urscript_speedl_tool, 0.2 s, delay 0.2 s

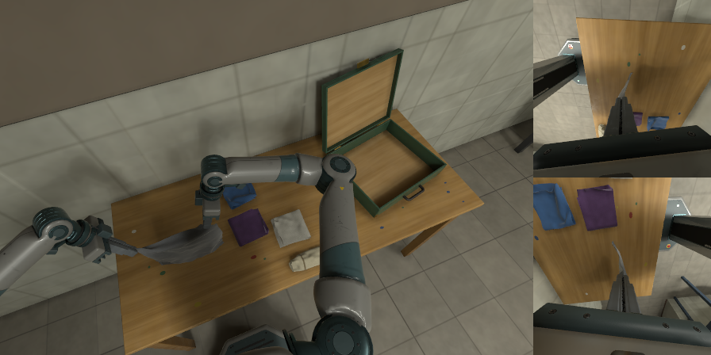R -234 867 378, -27 95 -17, 18 -13 -98, 2. L -466 867 287, 31 95 5, -53 13 84, 2. Base. Camera 1168, -3 84 54, 100 4 0

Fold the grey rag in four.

speedl(in_tool([0.000, -0.002, 0.001, 0.00, 0.00, 0.00]), a=5) # right
rq_move(249) # right
speedl(in_tool([-0.001, -0.002, 0.000, 0.00, 0.00, 0.00]), a=5) # left
rq_move(249) # left
set_base([0.000, 0.000, 0.00])
